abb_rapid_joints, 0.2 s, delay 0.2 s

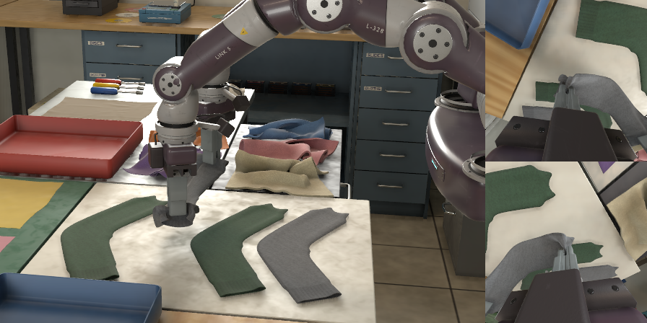R joints -6 51 10 69 0 50 36, 567 -131 928, 0 0 -100, -50 -87 0, 4. L joints -5 54 6 67 0 52 27, 584 138 932, 1 -1 -100, 38 -93 1, 4. Torso joints 731. Base. Camera 336 1318 1456, 11 -93 -34, -99 -12 2
T_ROB_R: MoveAbsJ [-6.5,50.8,10.4,69.0,0.0,49.7,36.3], vmax, fine, tool0;
T_ROB_R: g_MoveTo 3.8;
T_ROB_L: MoveAbsJ [-5.4,54.5,6.3,66.8,0.4,51.6,27.3], vmax, fine, tool0;
T_ROB_L: g_MoveTo 4.1;
Set_torso [731.2];
Set_base [0.0,0.0,0.0];

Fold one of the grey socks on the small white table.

T_ROB_R: MoveAbsJ [-6.8,44.3,13.5,76.9,0.0,45.6,36.6], vmax, fine, tool0;
T_ROB_R: g_MoveTo 5.6;
T_ROB_L: MoveAbsJ [-5.8,47.3,9.6,75.6,0.4,46.9,27.6], vmax, fine, tool0;
T_ROB_L: g_MoveTo 6.1;
Set_base [0.2,0.2,0.0];
